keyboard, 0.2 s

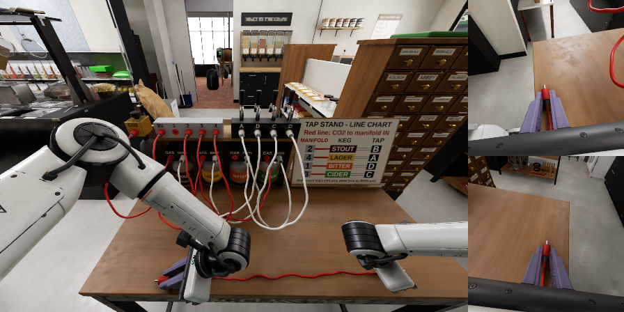R 453 516 176, 71 71 3, 4 0 -100, 17. L -180 516 155, -71 71 1, 2 0 100, 16. Base. Head 0 35. Camera 533, 0 57 82, 100 0 0

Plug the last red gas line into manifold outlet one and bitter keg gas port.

R> x16 L> x16
